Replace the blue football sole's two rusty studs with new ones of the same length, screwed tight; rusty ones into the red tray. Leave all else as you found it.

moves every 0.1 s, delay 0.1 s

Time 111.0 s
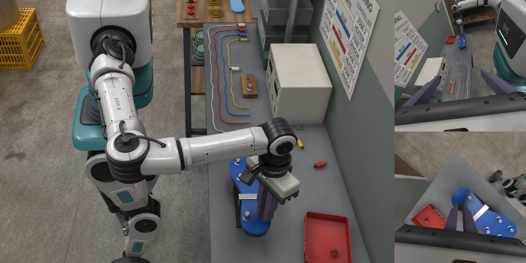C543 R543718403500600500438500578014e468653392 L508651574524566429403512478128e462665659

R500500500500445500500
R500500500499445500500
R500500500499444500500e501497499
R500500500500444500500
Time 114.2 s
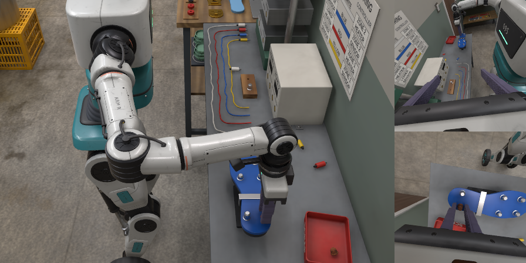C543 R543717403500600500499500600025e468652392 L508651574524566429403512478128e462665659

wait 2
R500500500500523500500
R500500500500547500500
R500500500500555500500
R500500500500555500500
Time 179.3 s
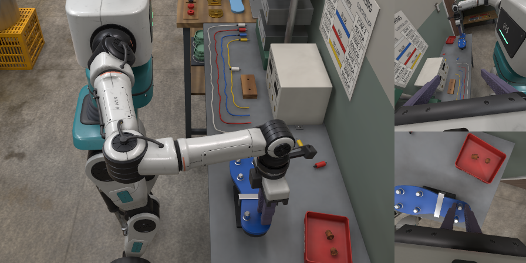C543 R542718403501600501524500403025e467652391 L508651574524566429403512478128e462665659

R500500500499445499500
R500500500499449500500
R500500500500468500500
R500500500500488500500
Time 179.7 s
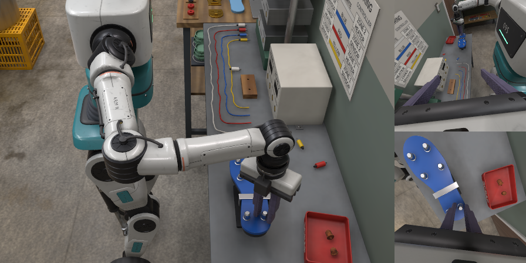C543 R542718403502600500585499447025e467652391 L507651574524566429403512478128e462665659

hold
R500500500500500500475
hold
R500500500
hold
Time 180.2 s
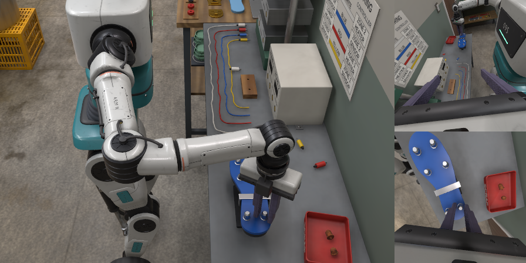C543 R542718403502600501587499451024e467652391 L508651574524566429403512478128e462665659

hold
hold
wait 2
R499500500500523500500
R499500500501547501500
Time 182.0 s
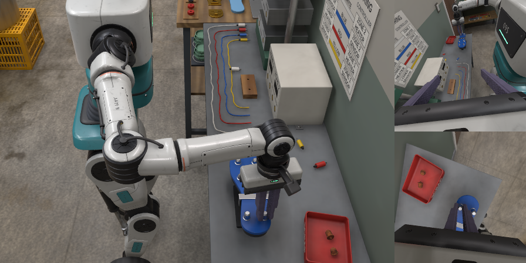C543 R543718403502600500401502490014e467653391 L508651574524566429403511478128e462665659

R499500499502557501500
R499500499501556500500e498495498
R499500500500556500500
R499500500501552500510
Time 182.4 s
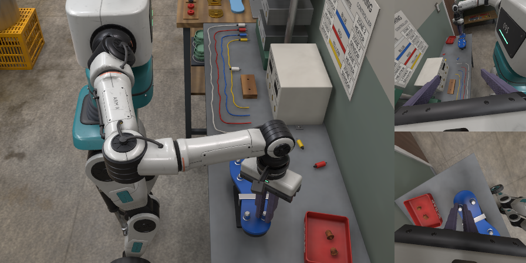C543 R542718403502600500426501568014e467652391 L508651574524566429403512478128e462665659

R500500500501533500500
hold
hold
hold
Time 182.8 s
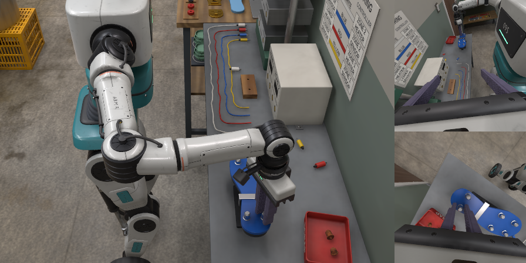C543 R542718403502600501458500591024e466652391 L507651574524566429403512478128e462665659

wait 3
R501500501500493500500
R502500501500482500500
R502500500499466500500
R501500500499453500500
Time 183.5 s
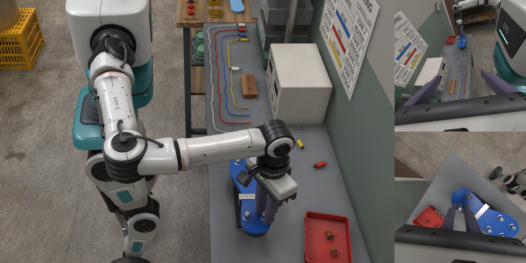C543 R543718403502600501447500585024e467652391 L507651574524566429403512478128e462665659

R500500500499446500500
R500500500499448500500
R500500500499468499500
R500500500500489499500
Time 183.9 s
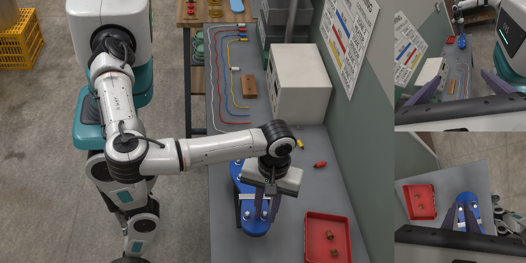C543 R543718403501600501403501526024e468653392 L507651574524566429403512478128e462665659

hold
R500499500500500500475
hold
hold
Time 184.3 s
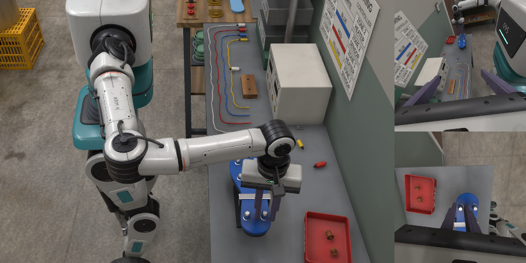C543 R543718403502600501401502516024e467652391 L508651574524566429403512478128e462665659

hold
hold
hold
R501500500500504500500
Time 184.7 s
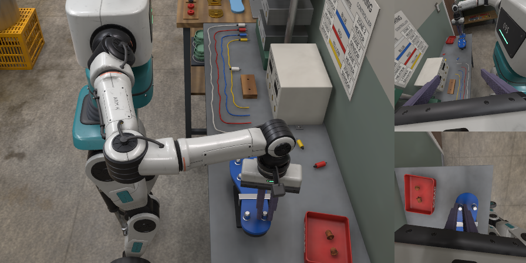C543 R543718403502600501401502516014e467652391 L507651574524566429403512478128e462665659

R501500500500523500500
R501500500501544500500
R501500500501554500500
R501500499501553500500
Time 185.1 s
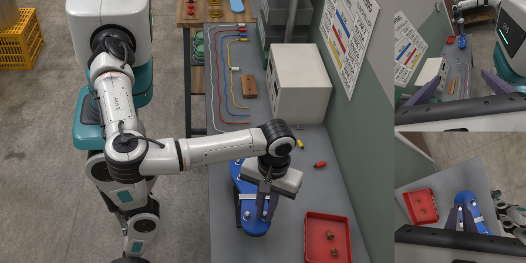C543 R543718403501600501417501556014e468653392 L507651574524566429403512478128e462665659

R501500499500534500500
R501500499500513500500
hold
hold
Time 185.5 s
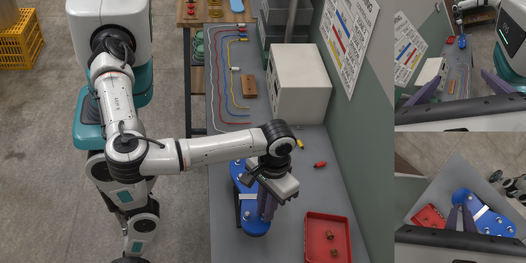C543 R543718403501600501445500584014e468653392 L507651574524566429403512478128e462665659

R500500500500500500500
hold
hold
hold
R500500500500500500511
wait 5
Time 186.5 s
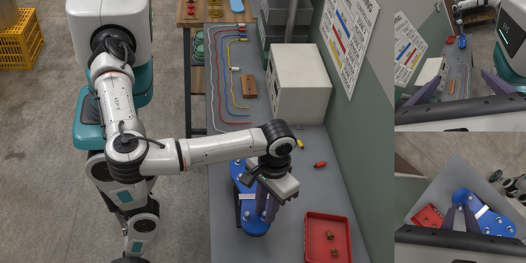C543 R543718403501600501445500584025e468653392 L508651574524566429403512478128e462665659

R500499500
R501497499500501500500
R501493499499501499500
R501487499498500498503
R501482498495498497510
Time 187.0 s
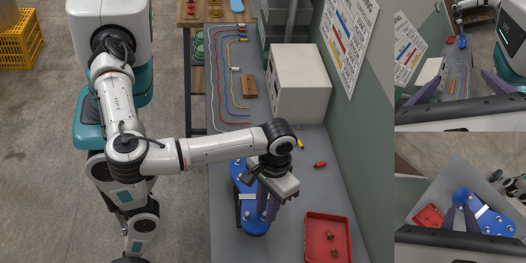C543 R543716403502600500446501584025e468653392 L508651574524566429403512478128e462665659

R502481497490497496500
R503481496487495495517
R505481494485494495500
R506480492484494495509
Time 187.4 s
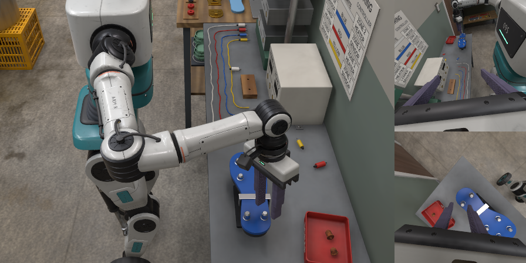C543 R544708402508599487442515580043e466651391 L508651574524566429403512478128e462665659

R507481493484494494500
R508481492484495494509
R508480491484495495500
R509481492483494496507
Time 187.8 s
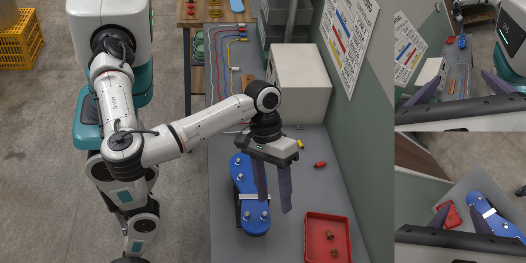C543 R547700398518592465438538569061e467651391 L507651574524566429403512478128e462665659

R509481491483495496500
R510481491483495496500
R511481490483495496500
R511482490483496497500
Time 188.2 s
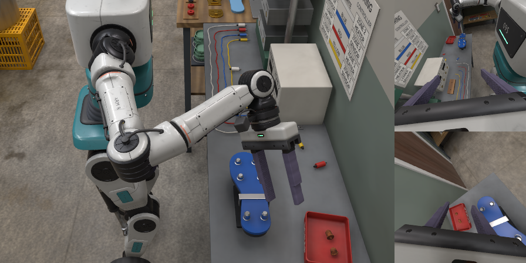C543 R551691394527579445436558551068e470653392 L508651574524566429403512478128e462665659

R510483491483496497500
R509485493485497497500
R507489495490498498500
R504493497494499499500
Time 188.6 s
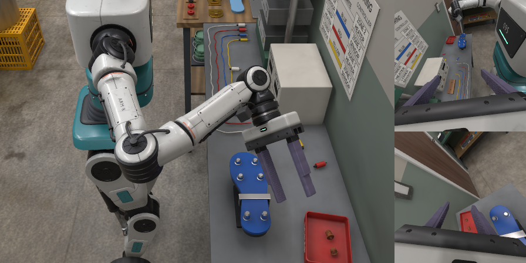C543 R555684390534562429437571531068e473654393 L508651574524566429403512478128e462665659

R501497498497499500500
hold
hold
hold
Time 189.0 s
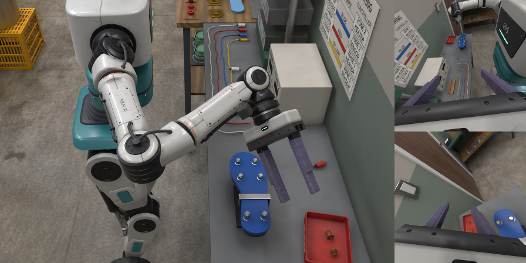C543 R556682390536558427437573526068e474655393 L507651574524566429403512478128e462665659

hold
hold
R500501499
hold
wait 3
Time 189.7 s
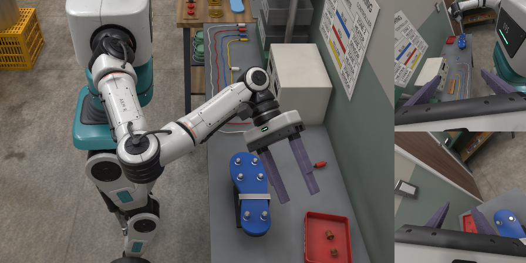C543 R556682389536558427437573527068e473655393 L508651574524566429403512478128e462665659

hold
hold
hold
hold
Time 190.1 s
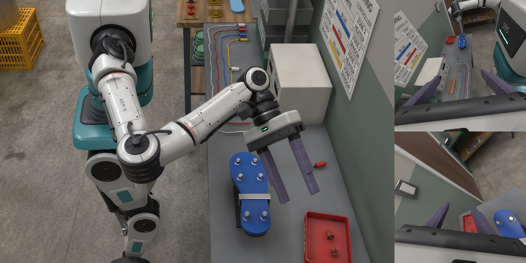C543 R556682389536558427437573527068e473655393 L508651574524566429403512478128e462665659

hold
hold
hold
hold
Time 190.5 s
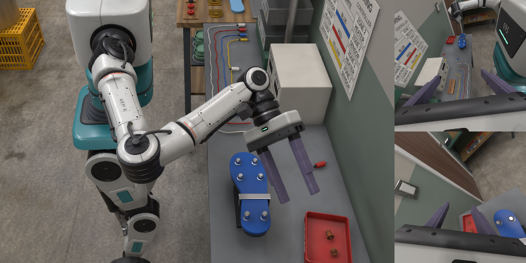C543 R556682389536558427437573527068e473655393 L508651574524566429403512478128e462665659

done
